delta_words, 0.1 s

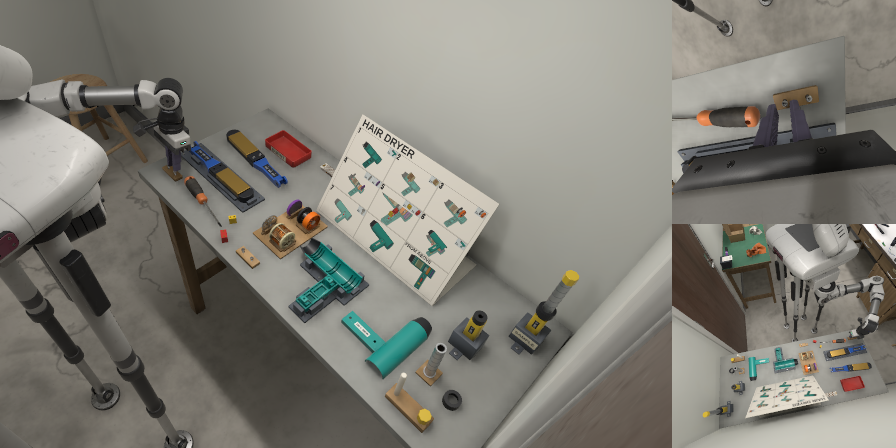R -401 971 1056, -10 99 -10, -70 0 71, 18. Base. Camera 1021, 5 75 66, 100 -7 0

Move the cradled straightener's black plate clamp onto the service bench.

R right 11 up 16 away 2 ccw 9 tipright 1 open 40 B500500500
